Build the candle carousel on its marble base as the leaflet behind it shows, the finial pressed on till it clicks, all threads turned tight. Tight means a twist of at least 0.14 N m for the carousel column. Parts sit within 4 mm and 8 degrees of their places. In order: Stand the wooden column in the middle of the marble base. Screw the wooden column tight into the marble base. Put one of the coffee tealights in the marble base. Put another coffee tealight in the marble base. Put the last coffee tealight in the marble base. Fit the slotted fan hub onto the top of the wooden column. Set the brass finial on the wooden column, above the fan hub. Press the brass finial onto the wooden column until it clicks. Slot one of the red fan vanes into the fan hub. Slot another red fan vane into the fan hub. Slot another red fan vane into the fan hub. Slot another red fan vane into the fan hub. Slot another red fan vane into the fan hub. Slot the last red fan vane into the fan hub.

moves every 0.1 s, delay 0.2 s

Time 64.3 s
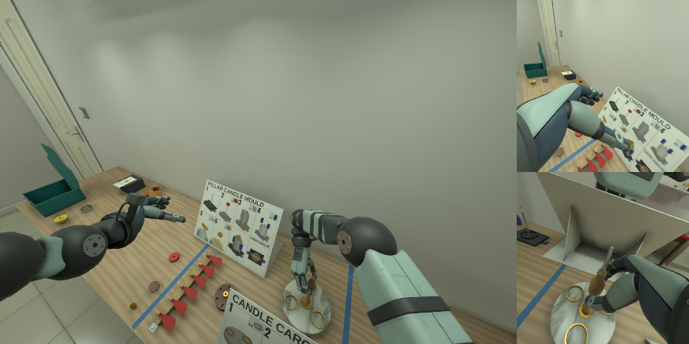C531 R544648323543585469440501420039t513513604i520565605m506565605r492534555e549567299 L446577332559555558570500429080t513510603i518411604m503411605r489410602e383551252

hold
Rt500501500i500499500m500498500
Rt500505500i500496500m500495500
Rm500495500
Ri500496500m500495500
Rt500504500i500496500m500495500
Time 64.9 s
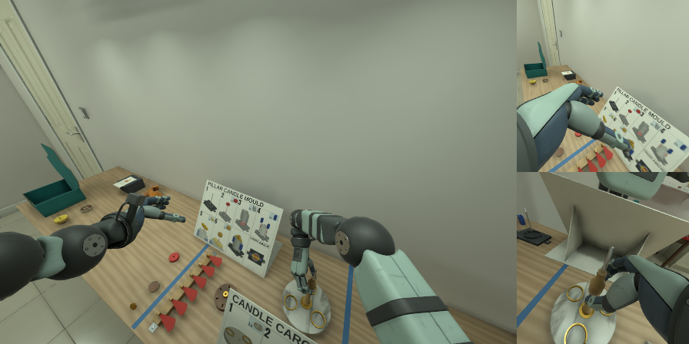C531 R544648323543585469441501420036t513514604i520564605m506563605r492534555e548567299 L446577332559555558570500429080t513510603i518411604m503411605r489410602e383551252

Ri500496500m500495500
Rt500504500i500496500m500495500
Rt500504500i500496500m500499500
R501500499t500504500i500496500
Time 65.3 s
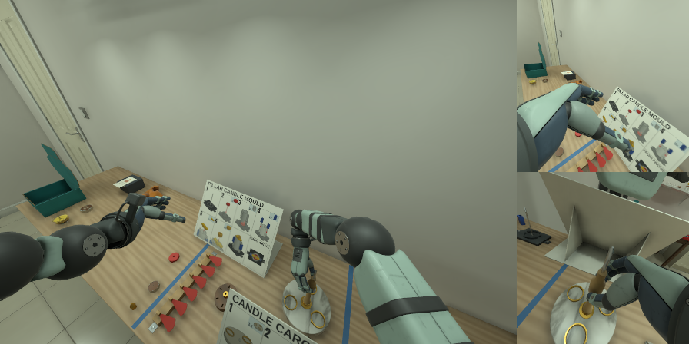C531 R544649323543585469440501420025t513520604i520558605m506557606r492534555e548567299 L446577332559555558570500429080t513510603i518411604m503411605r489410602e383551252

Rt500499500i500496500
Rt500508498i499496499m499493498r500500499
Rt501519494i499492497m499488495r500500498
R501500499500501500500t503528489i498487495m499485493
R502500499500507500500r500500497
R502499500500516500500i498487496m499486494
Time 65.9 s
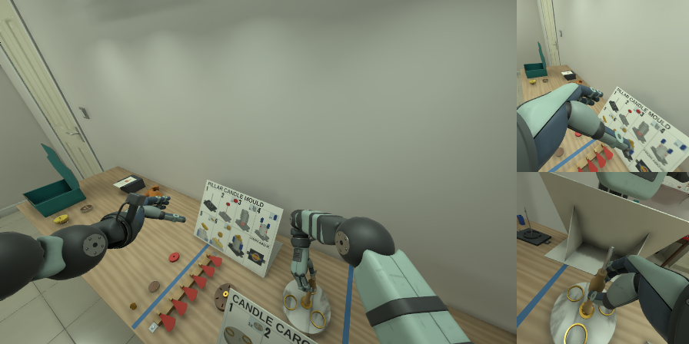C531 R544649323543585469440501420020t512523604i520555605m505555605r492534554e548567299 L446577332559555558570500429080t513510603i518411604m503411605r489410602e383551252

R503499500500526500500t503526490r500500498
R503499500500535500500r500500498
R504499500500541500500
R505500500500544500500r500500498
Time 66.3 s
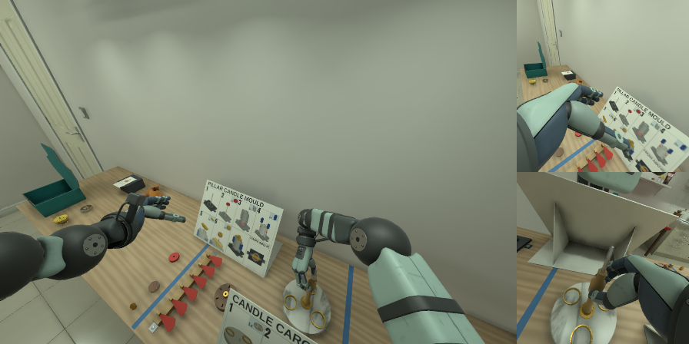C531 R544649322533585458421501439018t512523604i520554605m504555605r492534552e556568300 L446577332559555558570500429080t513510603i518411604m503411605r489410602e383551252

R505500499500546500500
R505500498500547500500r500501498e575512472
R505500498501547500500
R506500497501547500500
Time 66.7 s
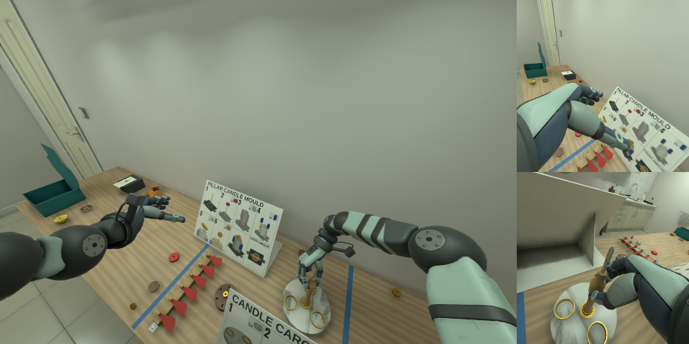C531 R544649322502585447400501498018t512523604i520554605m504554605r492534549e581568295 L446577332559555558570500429080t513510603i518411604m503411605r489410602e383551252

R505499497500547500500
R505500496500547501500i498487495m501486494r500501499
R504500496500547501500
R503500495500547500500
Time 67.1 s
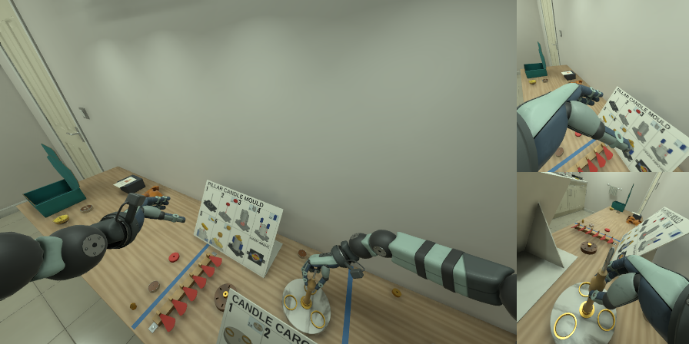C531 R544649322465585460426501567018t512524604i520555605m504555605r492535548e613576272 L446577332559555558570500429080t513510603i518411604m503411605r489410602e382551252

R502500495500547500500
R501500494501546501500
R501500494501543501500
R500500495500538501500e499505503
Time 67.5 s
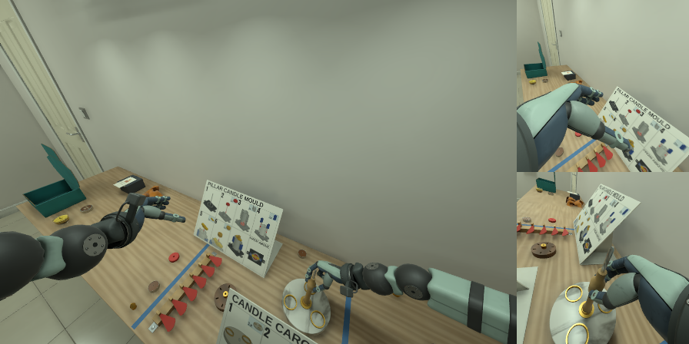C531 R544649322448585491484501599019t512524604i521555605m506555605r492536547e622580258 L446577332559555558570500429080t513510603i518411604m503411605r489410602e382551252

R500499496500530500500e496504511
R500500496500521500500e493501514
R500500497500513500500
R500499498500506500500
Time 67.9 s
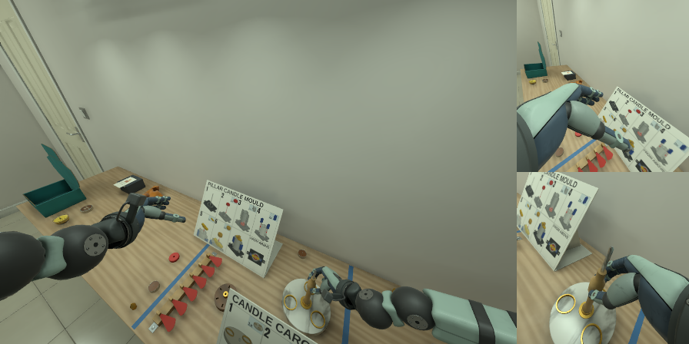C531 R544649321449585513525501597019t513524604i521555605m506555605r492536547e621582259 L446577332559555558570500429080t513510603i518411604m503411605r489410602e383551252

R500499498500502500500
hold
hold
hold
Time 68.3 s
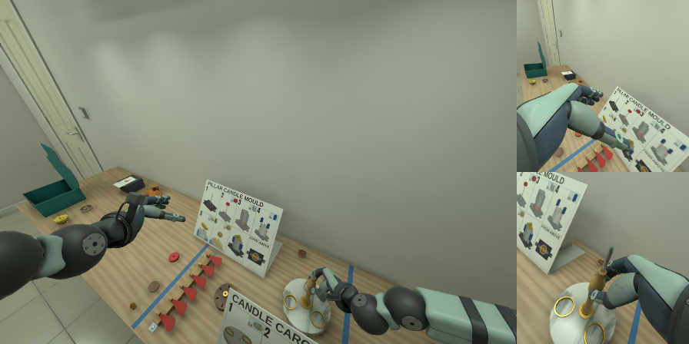C531 R544649321450585517533501594019t513524604i521555605m506555605r492536547e619581262 L446577332559555558570500429080t513510603i518411604m503411605r489410602e382551252

Rt502515496i498492498m499492497
Rt500501500i500499500m500499500
Rt500499500i500501500m500501500
hold
Rt500500499i500501500m500501500
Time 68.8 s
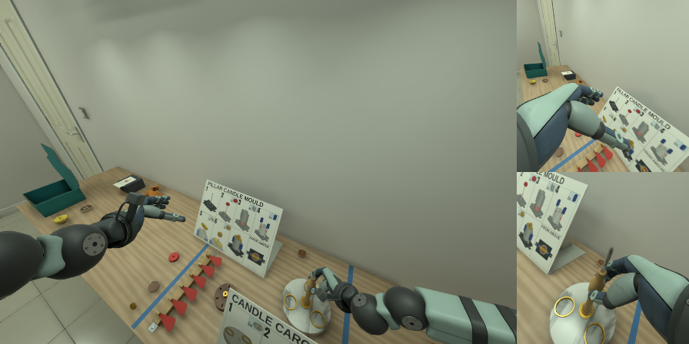C531 R544649321450585517533501594021t513522604i521556606m505556606r492536547e619581262 L446577332559555558570500429080t513510603i518411604m503411605r489410602e382551252

Rt500499500
Rt500496500i500504500m500504500
Rt500492500i499508499m500509499r500499503
Rt500493500i499508499r500498505
Ri499504500m500504500r500498506
Rr500499505
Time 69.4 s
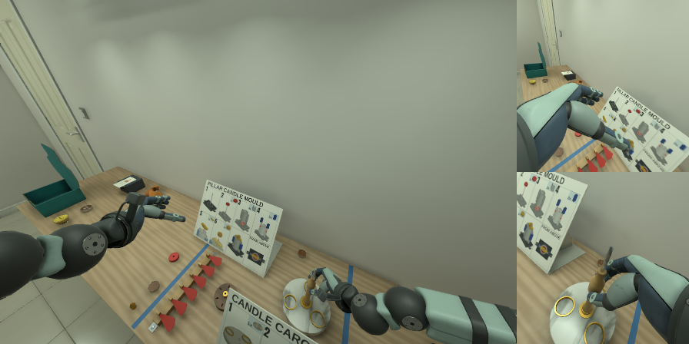C531 R544649321450585517533501594030t512519604i521561605m505561606r492535548e619581263 L446577332559555558570500429080t513510603i518411604m503411605r489410602e382551252

Rm500499500
R500500500500496500500r500500502
R500501501500486500500
R501501502501475500500
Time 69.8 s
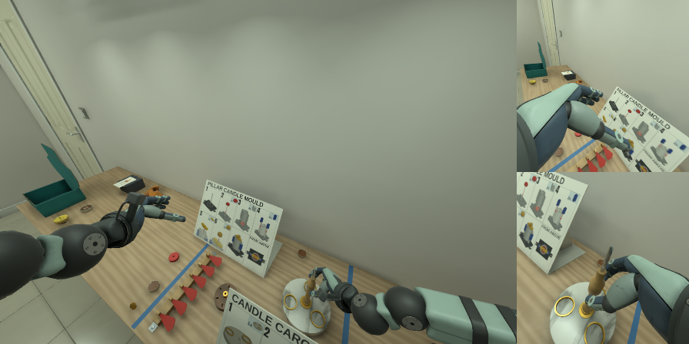C531 R544649321450585517533501594038t512514604i520565605m505565606r492534554e619581263 L446577332559555558570500429080t513510603i518411604m503411605r489410602e382551252

R501499503501463500500
R501498503500454500500
R499499504500449500500
R497499503500448500500
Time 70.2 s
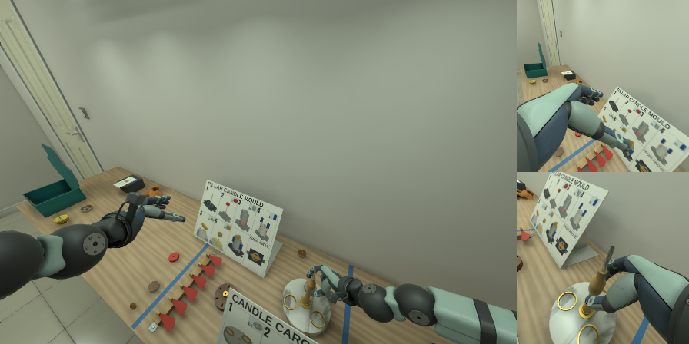C531 R544649322447585500501500600038t512514604i520565605m505564605r492533555e622581258 L446577332559555558570500429080t513510603i518411604m503411605r489410602e382551253

R496498502499451500500
R497498501499458501500
R497498500499468501500e475496533
R498499498500479500500
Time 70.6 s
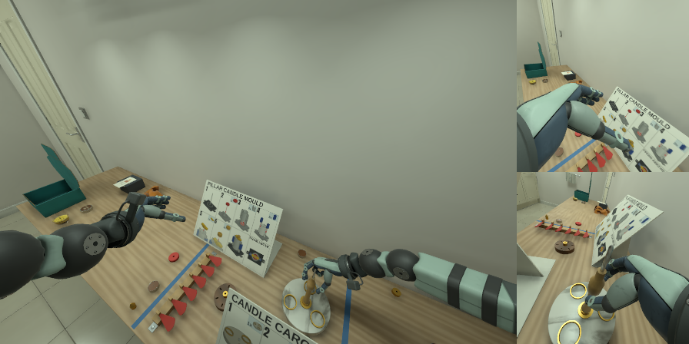C531 R544649323460585466435500576038t512514604i520565605m505564605r492534555e615577269 L446577333559555558570500429080t513510603i518411604m503411605r489410602e382551252

R499499498500489500500
R501499498500495500500
hold
hold
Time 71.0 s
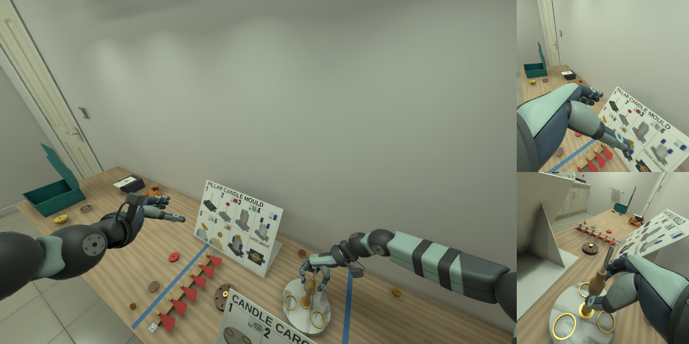C531 R544649323474585454413500549038t512514604i520565605m505564605r492534555e607575279 L446577332559555558570500429080t513510603i518411604m503411605r489410602e383551252

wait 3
R499499499
hold
R499500499
hold
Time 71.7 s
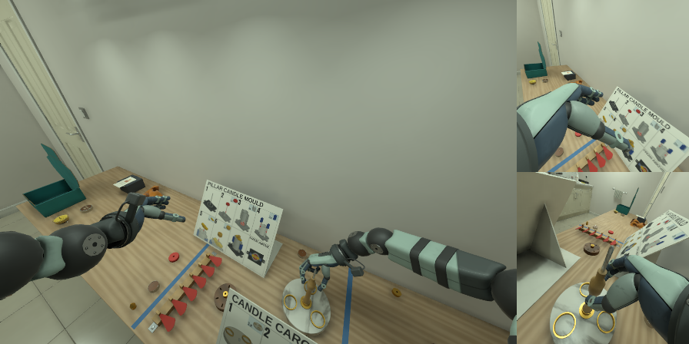C531 R544649323474585453413500549038t512514604i520565605m505564605r492534555e607575279 L446577332559555558570500429080t513510603i518411604m503411605r489410602e382551252

hold
R500499499t500501500i500498500m500499500
Rt500504500i500495500m500495500
Ri500495500
Rt500504500i500495500m500495500
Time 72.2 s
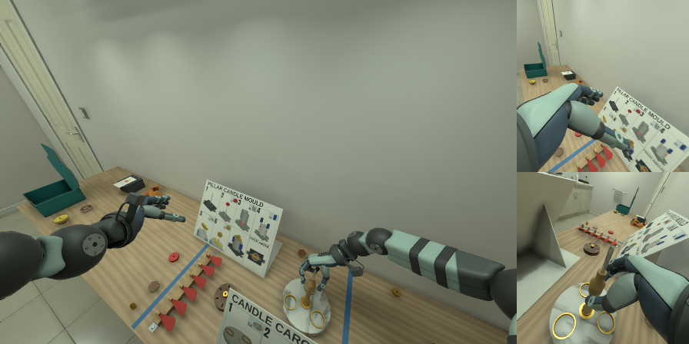C531 R544649323474585453413500549036t512515604i520563605m505563605r492534555e607575279 L446577332559555558570500429080t513510603i518411604m503411605r489410602e382551252

Rt500504500i500495500m500495500
Ri500495500m500495500
Rt500503500i500495500m500495500
Rt500503500i500495500m500495500
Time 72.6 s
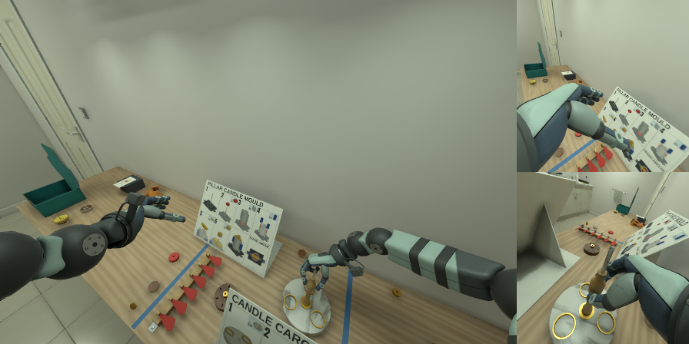C531 R544649323474585453413500549025t513519604i520557605m505557605r492534555e607575279 L446577332559555558570500429080t513510603i518411604m503411605r489410602e382551252

Rt500504500m500499500
Rt501508498i499496498m500496498
Rt502518495i499491497m499491496r500500498
Rt503527490i498486495m499487494
Rr500500497
R501499499500502500500t503526490i498485495m500486494
R501499499500505500500r500500498
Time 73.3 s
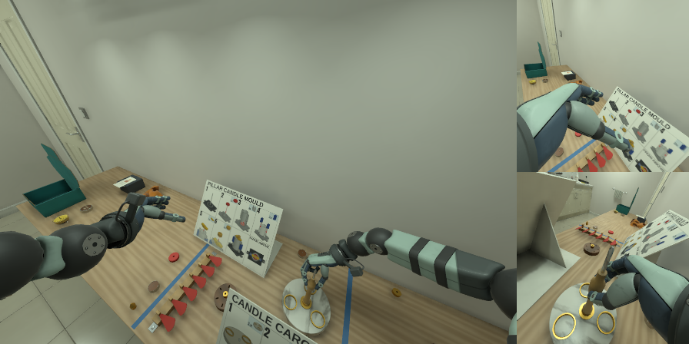C531 R544649323474585453413500549019t513522604i520554605m505554605r492534554e607575279 L446577332559555558570500429080t513510603i518411604m503411605r489410602e382551252

R501499498500509500500r500500498
R501499498500511500500t503526490r500500498
R501499498500513500500
R501499498501513500500r500500498
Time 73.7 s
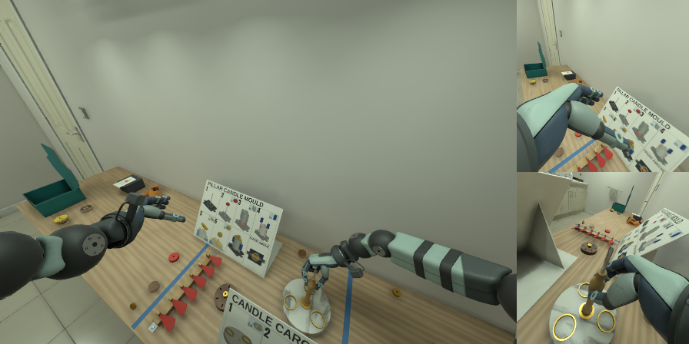C531 R544649322470585456417500556018t512523604i521553605m506554605r492534551e610576275 L446577332559555558570500429080t513510603i518411604m503411605r489410602e382551252

R501499498501512500500
R501499498500510500500
R501499498500509501500t505526490m498485493r500501499
R501499498500508501500
